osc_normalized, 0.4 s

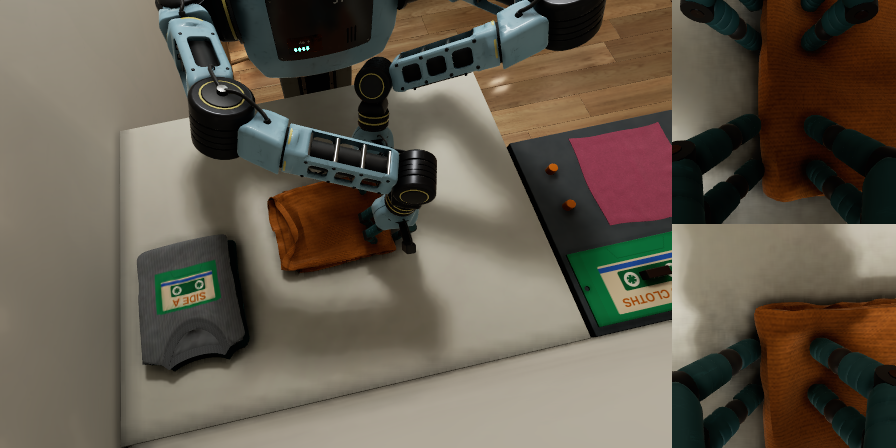R 478 30 19, -1 -14 -99, -4 -99 14, 32, tips 18 -23 131, 19 25 131, -19 25 131, -19 -23 131. L 369 31 29, 48 -14 -87, -3 -99 14, 28, tips 18 21 131, 19 -23 131, -19 -22 131, -19 24 131. Base. Camera 716 -105 754, -35 5 -93, 24 97 -4

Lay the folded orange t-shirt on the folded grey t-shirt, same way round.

[-0.002, -0.026, 0.001, 0.000, 0.000, 0.000, 0.65, 0.000, 0.028, 0.000, 0.000, -0.028, 0.001, 0.000, -0.022, 0.000, 0.000, 0.028, 0.000, -0.002, -0.029, 0.001, 0.000, 0.000, 0.000, 0.74, 0.000, -0.039, 0.000, 0.000, 0.029, 0.000, 0.000, 0.030, 0.001, 0.000, -0.023, 0.000, 0.000, 0.000, 0.000]
